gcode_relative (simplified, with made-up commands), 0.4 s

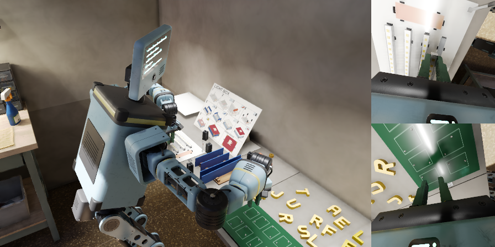R 371 -498 960, 0 -1 -100, -97 26 0, 24. L 318 114 929, 0 1 -100, -100 0 0, 14. Base. Camera -312 -1053 1842, 46 73 -51, 85 -53 1

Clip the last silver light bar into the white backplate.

T2 G91 G1 X-16.5 Y-20.1 Z-28.4 A0.0 B0.0 C0.0 S0.1
